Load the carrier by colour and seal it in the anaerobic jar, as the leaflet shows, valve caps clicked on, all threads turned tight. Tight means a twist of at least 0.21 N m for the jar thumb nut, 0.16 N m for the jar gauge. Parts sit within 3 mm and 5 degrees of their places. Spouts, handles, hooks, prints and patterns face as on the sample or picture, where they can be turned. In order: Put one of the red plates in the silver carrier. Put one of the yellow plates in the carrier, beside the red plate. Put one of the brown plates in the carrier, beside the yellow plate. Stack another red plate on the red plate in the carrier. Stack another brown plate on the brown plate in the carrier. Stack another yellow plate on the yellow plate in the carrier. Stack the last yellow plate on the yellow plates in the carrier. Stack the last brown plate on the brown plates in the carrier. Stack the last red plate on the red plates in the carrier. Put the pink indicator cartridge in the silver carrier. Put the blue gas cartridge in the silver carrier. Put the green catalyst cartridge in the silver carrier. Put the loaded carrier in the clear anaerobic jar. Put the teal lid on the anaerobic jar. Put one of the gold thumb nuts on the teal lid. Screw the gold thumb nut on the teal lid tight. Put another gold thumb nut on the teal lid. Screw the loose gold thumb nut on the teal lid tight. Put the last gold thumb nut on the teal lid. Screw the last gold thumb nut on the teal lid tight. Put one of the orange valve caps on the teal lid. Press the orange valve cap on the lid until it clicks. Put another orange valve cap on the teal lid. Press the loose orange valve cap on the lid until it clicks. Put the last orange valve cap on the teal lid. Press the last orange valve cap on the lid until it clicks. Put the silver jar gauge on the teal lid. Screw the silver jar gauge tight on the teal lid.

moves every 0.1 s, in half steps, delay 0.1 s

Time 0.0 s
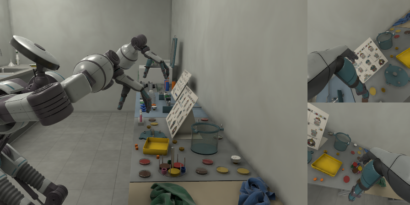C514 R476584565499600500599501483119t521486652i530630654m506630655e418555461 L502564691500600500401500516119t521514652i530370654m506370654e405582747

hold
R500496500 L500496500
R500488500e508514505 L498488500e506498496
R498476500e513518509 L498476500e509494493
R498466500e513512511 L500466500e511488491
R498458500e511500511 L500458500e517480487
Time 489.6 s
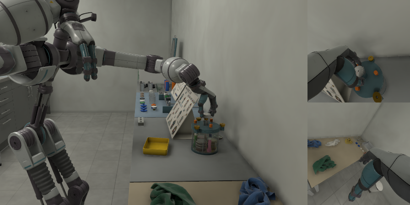C514 R443529474499600500552501414119t521486652i530630654m506630655e349516426 L572602603501600498433499426048t522476653i534408655m509407654e501545686

L500500498504450502500t500493499i499504499m500501500e521472442
L500498500504500502500t501487498i499506499m500504499e509448493
L498498500502548500500t501484497i499508499m500507498e493452541
L496500502500586500500t501486497
L496498502500610502500i500508499
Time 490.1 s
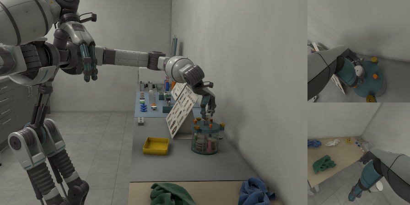C514 R443529474499600501552501414119t521486652i530630654m506630655e348516426 L573602603501600500426500433042t522472653i533411654m509408654e501537687

L496498504500618502500t500489498i500507499m500506499
L498498504498616500500t500490498m500505499
L498498504498608500500t499492498i499505499m500504499e451494590
L498498504498602500500t499493499m500503500e460484572
L498498504498586500500t499494499i499504499
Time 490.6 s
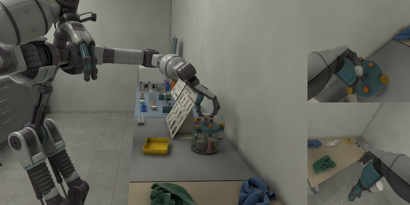C514 R443529474499600501552501414119t521486652i530630654m506630655e348516426 L572602603500600501401499515042t522472653i534411654m509408654e492536707

L500500502496566500500t499496500i500503500m500502500
L500500502496520500500t500498500i500501500m500501500
L500498502498472500500t500500499i500500501m500500499
L502500500498430500500t500500499i500499500m500499500e512538475
L502500498498406500500t500501500
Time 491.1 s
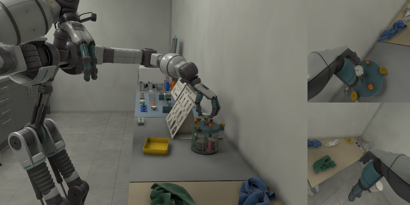C514 R443529474499600500552501414119t521486652i530630654m506630655e348516426 L572602604500600500404500527045t522474653i534409655m509407654e490537711

L502502496500392500500t500501500i500499499m500499500
L504498496502386500500i499500499
L502500496502384500500t501500500
L502500496504384500500t500501500i499499500e547522382
L502500496504398502500i500502501m500504501
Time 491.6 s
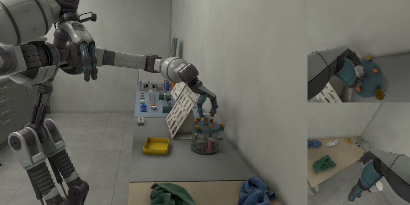C514 R443529474499600500552501414119t521486652i530630654m506630655e349516426 L572602604500600498425499434048t522475653i533408654m509406654e500545689

L500500498504422502500t500496500i500501501m500502500e529492415
L500500500504470502500t500489499i500504500m500505499e517460464
L500496500504520500500t501483497i499506498m499507497e503442514
L498498502502566500500t501487498i499506499
L496498502500598502500i500505499m500507498
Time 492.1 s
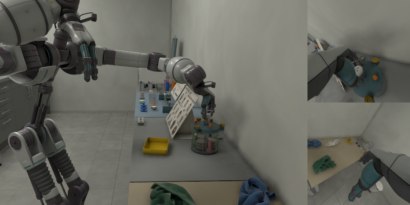C514 R443529474499600501552501414119t521486652i530630654m506630655e348516426 L573602603501600500434501425042t522472653i533411654m508409654e502538684

L496498504500614502500t500489498
L496498504500618500500t499491499m500506499
L498498504498614500500t498492499i499503500m500504500e450490600
L498498504498606500500t498493499i499502500
L498498504498596498500t498495499i499501500m500503499e463486563
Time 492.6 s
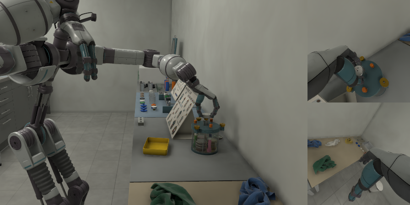C514 R443529474499600501552501414119t521486652i530630654m506630655e348516426 L572602603499600501401499513043t523472653i534410655m509408655e492535708

L500500504496580500500t497497499i500501500m500502499
L500498504496550500500t499498500i500501500
L502498502498500500500t500499500i500501500m500501500
L502498500498454500500t501500500i499500500m500500501e507520487
L502500498498420500500t500501500i500499500m500499500e517548466
